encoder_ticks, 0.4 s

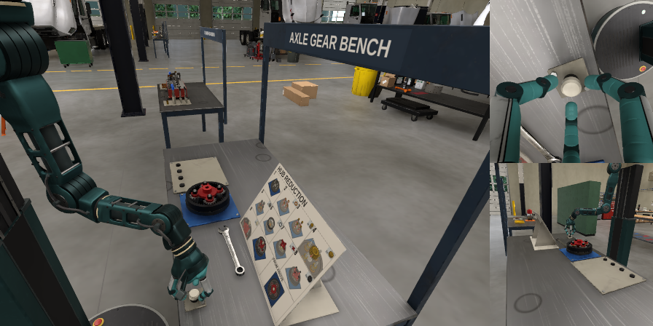R joints 29 -1 90 -16 -52 -155, 381 -194 36, 0 1 -100, -66 75 1, 41, tips 0 -29 153, 25 15 152, -25 14 153. Torso joints 842. Base. Camera 381 -666 708, 26 84 -49, 96 -28 2
2378,2039,3069,1868,1455,290,41,0,-29,153,25,15,152,-25,14,153,842,0,0,2048

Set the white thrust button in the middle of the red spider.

2378,2040,3051,1863,1474,296,41,0,-28,153,24,14,152,-24,14,153,842,0,0,2048
